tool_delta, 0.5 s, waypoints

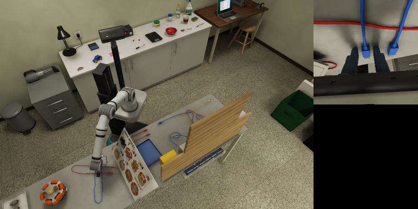R -449 1466 608, -10 83 54, -98 0 -19, 28. Base. Camera 1481, 0 78 62, 100 1 0

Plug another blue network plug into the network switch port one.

R500499500500500500472
